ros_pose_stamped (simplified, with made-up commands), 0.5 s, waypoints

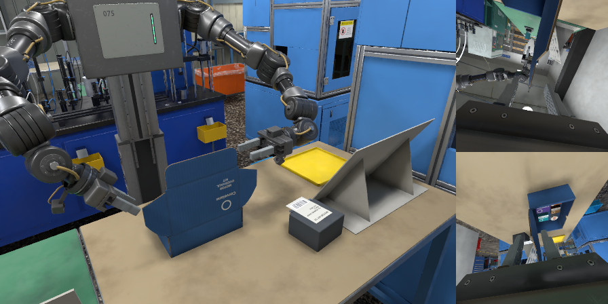R 634 -160 211, -4 66 -75, -100 -7 -1, 36. L 614 178 263, 7 -100 -3, 100 7 -1, 51. Base. Camera 1286 -211 633, -81 39 -43, 45 89 -4
right_pose: {position: {x: 0.6339, y: -0.1597, z: 0.2114}, orientation: {x: -0.685, y: 0.637, z: 0.255, w: 0.245}}
right_gripper: {position: 0.0363}
left_pose: {position: {x: 0.6144, y: 0.1782, z: 0.2632}, orientation: {x: 0.485, y: 0.528, z: -0.479, w: 0.507}}
left_gripper: {position: 0.0514}
base: {forward: 0.0000, left: 0.0000, turn_left: 0.000}

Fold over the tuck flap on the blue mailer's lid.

right_pose: {position: {x: 0.6334, y: -0.1592, z: 0.2122}, orientation: {x: -0.686, y: 0.636, z: 0.254, w: 0.246}}
left_pose: {position: {x: 0.6158, y: 0.1514, z: 0.2622}, orientation: {x: 0.491, y: 0.528, z: -0.468, w: 0.511}}
left_gripper: {position: 0.0270}
base: {forward: 0.0002, left: 0.0000, turn_left: 0.000}
